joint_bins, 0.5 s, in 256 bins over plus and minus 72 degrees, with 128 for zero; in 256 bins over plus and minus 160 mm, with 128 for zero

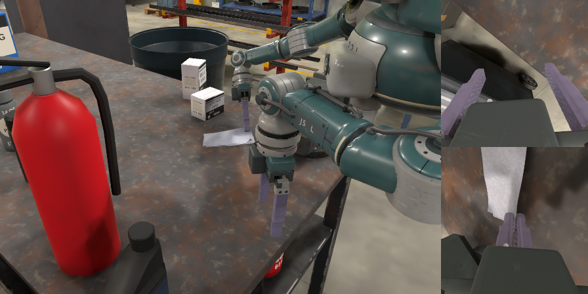R joints 24 57 -28 38 103 -91 -31, 253 -379 900, 0 63 -77, -14 -77 -63, 3. L joints 71 39 -78 110 76 -94 69, 317 135 1011, 0 0 -100, 0 -100 0, 80. Torso joints 668. Camera 467 591 1440, -11 -84 -53, -99 13 1

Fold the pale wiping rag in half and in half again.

127 129 128 130 128 128 129 58 128 128 128 128 128 128 128 255 128
